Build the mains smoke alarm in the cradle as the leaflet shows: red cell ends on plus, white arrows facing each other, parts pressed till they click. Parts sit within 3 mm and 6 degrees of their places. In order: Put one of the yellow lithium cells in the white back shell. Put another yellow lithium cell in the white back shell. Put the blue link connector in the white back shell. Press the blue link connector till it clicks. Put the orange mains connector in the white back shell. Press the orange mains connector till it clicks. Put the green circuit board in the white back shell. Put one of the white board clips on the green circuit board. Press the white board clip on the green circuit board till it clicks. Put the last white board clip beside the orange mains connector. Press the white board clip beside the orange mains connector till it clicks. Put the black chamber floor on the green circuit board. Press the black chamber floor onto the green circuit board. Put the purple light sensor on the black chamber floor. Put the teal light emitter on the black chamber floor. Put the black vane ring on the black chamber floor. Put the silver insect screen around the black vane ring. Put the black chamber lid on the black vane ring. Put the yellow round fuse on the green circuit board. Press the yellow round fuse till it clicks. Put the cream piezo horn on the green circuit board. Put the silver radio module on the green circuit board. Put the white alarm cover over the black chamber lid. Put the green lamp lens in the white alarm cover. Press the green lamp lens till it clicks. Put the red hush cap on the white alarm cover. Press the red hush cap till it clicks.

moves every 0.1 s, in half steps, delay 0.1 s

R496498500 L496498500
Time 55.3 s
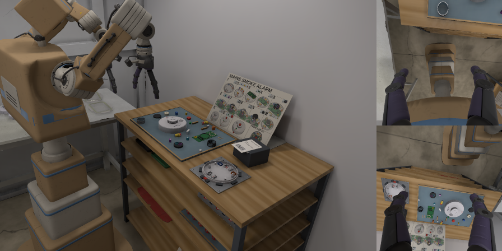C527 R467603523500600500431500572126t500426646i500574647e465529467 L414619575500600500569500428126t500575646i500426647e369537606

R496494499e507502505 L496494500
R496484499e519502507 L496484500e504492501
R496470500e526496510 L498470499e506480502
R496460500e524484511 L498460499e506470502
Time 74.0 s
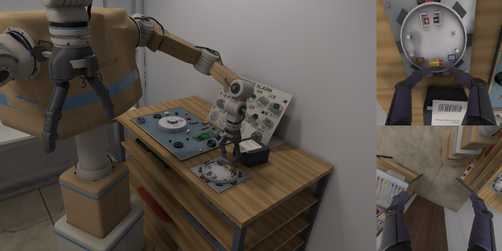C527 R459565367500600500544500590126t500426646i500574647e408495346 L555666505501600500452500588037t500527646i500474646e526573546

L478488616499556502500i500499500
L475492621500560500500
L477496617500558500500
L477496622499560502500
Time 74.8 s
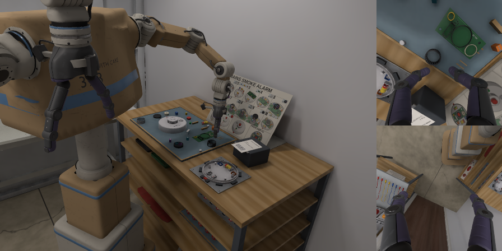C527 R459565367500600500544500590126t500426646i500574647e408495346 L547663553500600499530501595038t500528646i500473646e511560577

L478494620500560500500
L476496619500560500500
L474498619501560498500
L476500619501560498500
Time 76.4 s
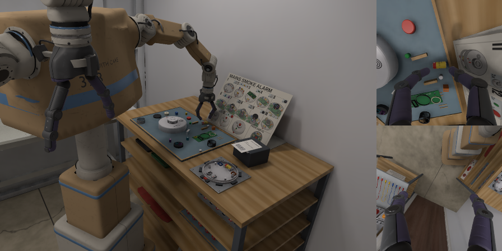C527 R459565367500600500544500590126t500426646i500574647e408495346 L538668603499600500593501537038t500528646i500473646e502558584

hold
hold
hold
L497512501501498498500
L496526500499496497500
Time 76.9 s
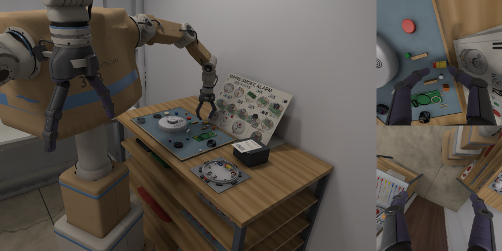C527 R459565367500600500544500590126t500426646i500574647e408495346 L538668603499600500593501537038t500528646i500473646e502558584

L496526499
L498520499
hold
L496500499
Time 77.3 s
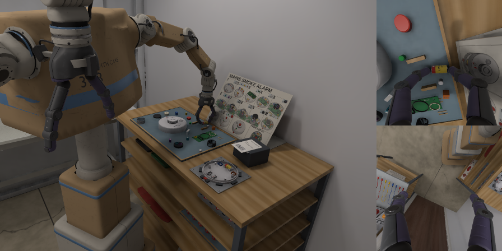C527 R459565367500600500544500590126t500426646i500574647e408495346 L538674603500600499592500538038t500528646i500473646e504563582

hold
hold
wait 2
Lt500495500i500505500
hold
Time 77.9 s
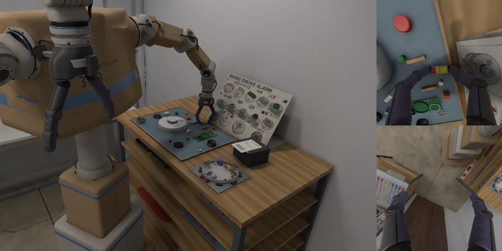C527 R459565367500600500544500590126t500426646i500574647e408495346 L538674603500600499592500538036t500526646i500474646e504563582

Lt500495500i500505500
Lt500499500i500501500
Lt500494498i500509497
Lt500489496i500517494
Lt500486495i500521492
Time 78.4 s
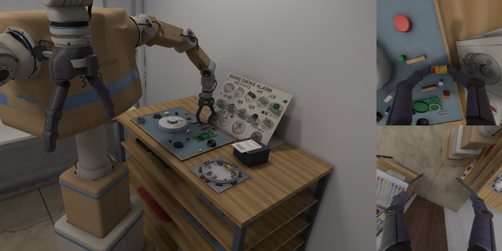C527 R459565367500600500544500590126t500426646i500574647e408495346 L538674603500600499592500538030t500523646i500477646e504563582

Li500520493
Lt500486495i500520493
hold
hold
L498470499
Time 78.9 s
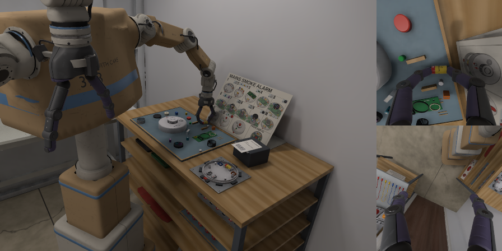C527 R459565367500600500544500590126t500426646i500574647e408495346 L538674603500600499592500538028t500522645i500478646e504563582

L498446495500498500500
L496444471500486500500
L497456441500472500500
L497472407500458500500
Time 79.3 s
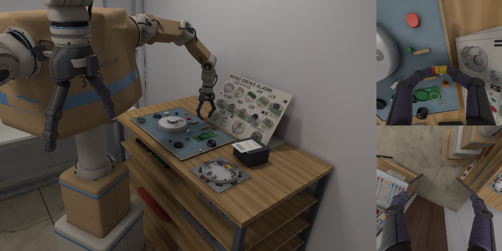C527 R459565367500600500544500590126t500426646i500574647e408495346 L538665599501600500589500545028t500522645i500478646e501555585

L496486385500450500500
L497494373500446500500
L495496372499444502500
L496498375499446502500
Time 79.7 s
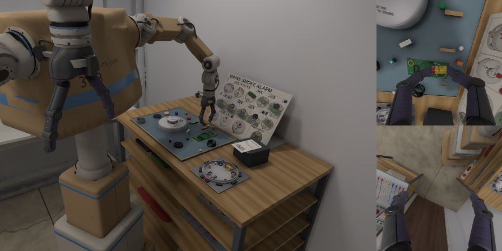C527 R459565367500600500545500590126t500426646i500574647e409495346 L538663571501600501563499578028t500522645i500478646e502553585

L496498375500446500500e541528466
L497498373500446500500
L497498373498446499500
L496500376499446502500
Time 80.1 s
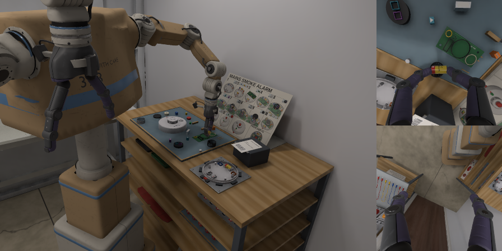C527 R459565367500600500544500590126t500426646i500574647e408495346 L537663544501600501527499596028t500522645i500478646e511560577

L496498376499446502500
L495498372500444500500
L496498375500444500500
L496498375500446500500
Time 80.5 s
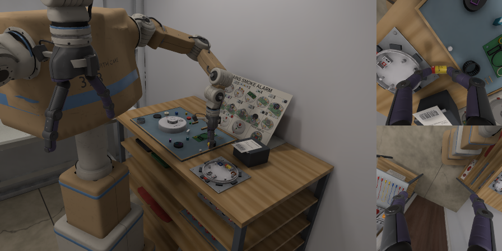C527 R459565367500600500544500590126t500426646i500574647e408495347 L537664517500600501487499599028t500522645i500478646e521569560

L497500373500446500500e542524390
L495506378500446500500e537510386
L496512387500450500500e527506390
L496522419498462499500
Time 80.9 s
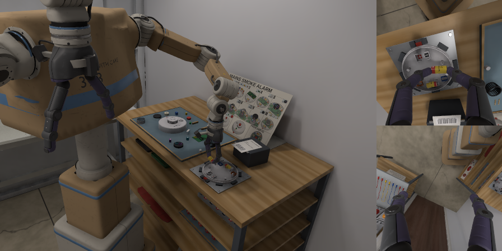C527 R459565367500600500544500590126t500426646i500574647e408495346 L537666490499600501450499587028t500522645i500478646e528573537

L499528459498476499500
L497520486
hold
L499498502501500498500
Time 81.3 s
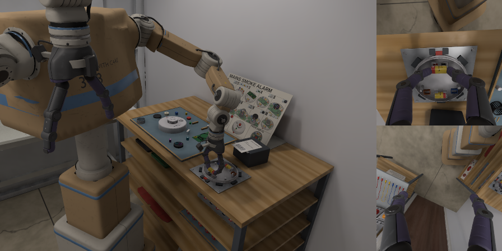C527 R459565367500600500544500590126t500426646i500574647e408495346 L537670484499600500441499581028t500522645i500478646e528576531

hold
hold
hold
hold
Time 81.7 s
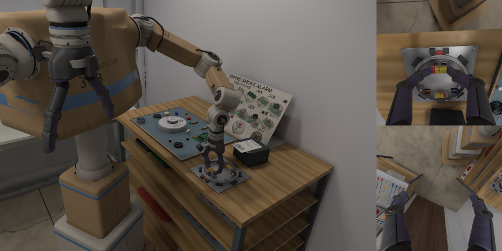C527 R459565367500600500545500590126t500426646i500574647e408495346 L537670484500600501441499581028t500522645i500478646e528576531

L497498503
L496498505
hold
hold
L499496502
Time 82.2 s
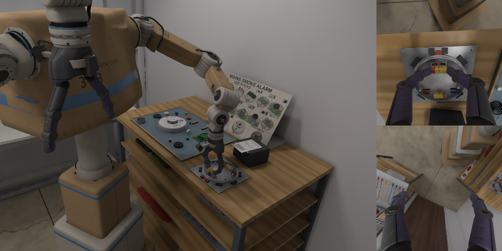C527 R459565367500600500544500590126t500426646i500574647e408495346 L537670485500600501441499581028t500522645i500478646e528576531

hold
L499498502500498500500
L497500501498494499500
L497504501498494499500
L497508503
L497508501
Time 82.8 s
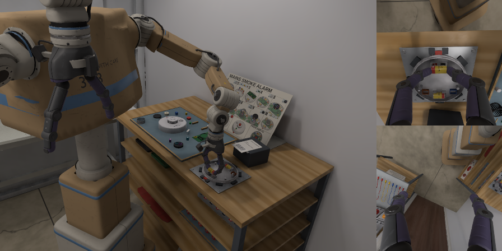C527 R459565367500600500544500590126t500426646i500574647e408495346 L537671485500600500438500579028t500522645i500478646e528577532

L497508501
L497508501
L497510501
L499510502
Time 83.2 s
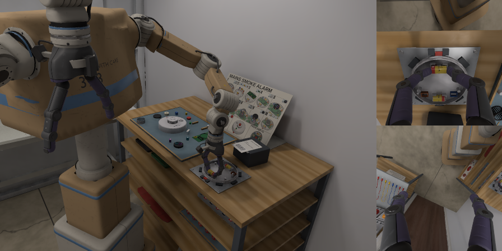C527 R459565367500600500544500590126t500426646i500574647e408495346 L537673485500600500438500579028t500522645i500478646e527578531

L497496501
L497496503
hold
hold
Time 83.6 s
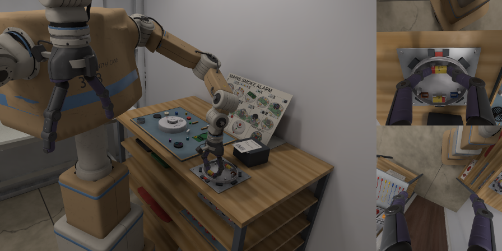C527 R459565367500600500544500590126t500426646i500574647e408495346 L537674485500600500438500579028t500522645i500478646e527578531

hold
hold
L497498503t500488496i500517495
L496496505t500495499i500507499
Lt500501500i500499500
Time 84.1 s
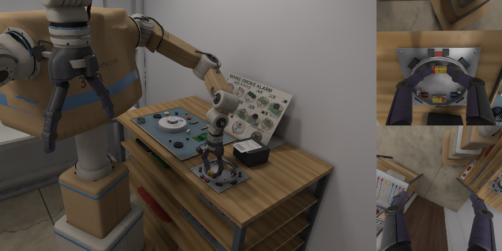C527 R459565367500600500544500590126t500426646i500574647e408495346 L537673485500600500438500579028t500522645i500477646e527578531

L499494504t500503500i500498500
L499476504t500504500i500498499
L497456507500504500500
L490456539500516500500t500502500
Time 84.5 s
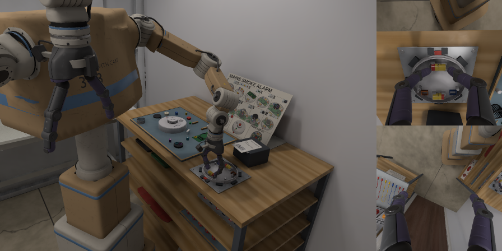C527 R459565367500600500544500590126t500426646i500574647e408495346 L537669486500600500439500579035t500526646i500474646e528576533

L481464574500526500500t500502500i500498500
L472476603500534500500i500498501
L467486620502540501500t500502501
L467492622501540503500
